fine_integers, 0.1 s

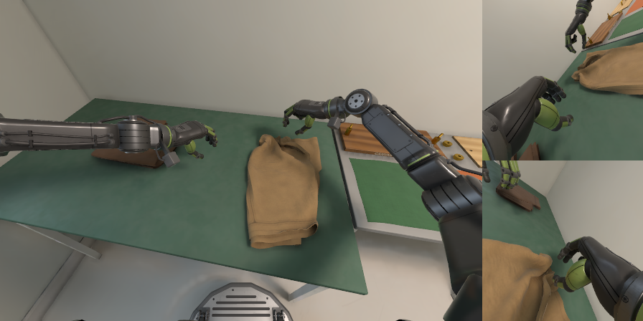R 636 -186 893, 21 26 -94, 60 73 33, 35, tips 15 21 124, 24 71 126, 6 71 125, -10 40 66, -22 39 60. L 519 109 896, 25 -24 -94, -66 66 -35, 39, tips 15 -20 125, 21 -75 125, 4 -74 126, -13 -74 121, -28 -77 109. Base. Head 0 48. Camera 101 -1 1309, 67 0 -75, 0 -100 0
63567,-18607,89305,10048,28158,4821,3528,1510,2060,12424,2409,7058,12552,600,7119,12534,-1010,4010,6566,-2159,3862,5980,51877,10891,89634,-11361,27301,-4873,3943,1547,-1981,12476,2107,-7453,12491,393,-7396,12566,-1276,-7440,12137,-2753,-7676,10950,0,0,0,-9,8390

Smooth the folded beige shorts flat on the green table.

64767,-18016,88267,9560,28383,4728,2974,1510,2460,12424,2408,6877,12550,602,6888,12532,-1015,4011,6565,-2112,3898,5931,51874,10923,89634,-11366,27303,-4888,3981,1521,-1923,12423,2111,-7458,12489,395,-7391,12570,-1321,-7373,12194,-2696,-7622,10937,1,5,-3,-4,8388
